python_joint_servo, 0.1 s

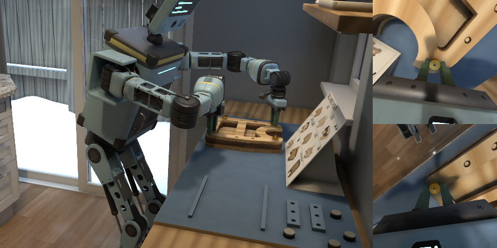R joints 100 16 -81 112 -98 99 -74, 375 -7 82, 0 0 -100, 20 98 0, 26. L joints 114 34 -97 74 93 -85 73, 595 244 82, 0 0 -100, -55 84 0, 25. Torso joints 450. Base. Camera 844 -1481 638, -35 88 -33, 92 39 5
right.servo_j([1.743, 0.271, -1.420, 1.954, -1.715, 1.728, -1.286])
right.gripper.move(0.026)
left.servo_j([1.982, 0.601, -1.688, 1.292, 1.630, -1.489, 1.266])
left.gripper.move(0.025)
torso.move(0.450)
base.move(0.000, 0.000, 0.000)

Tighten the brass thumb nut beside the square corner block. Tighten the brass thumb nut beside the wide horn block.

right.servo_j([1.721, 0.265, -1.399, 1.953, -1.733, 1.750, -0.792])
right.gripper.move(0.023)
left.servo_j([1.969, 0.600, -1.667, 1.286, 1.615, -1.500, 0.766])
left.gripper.move(0.023)
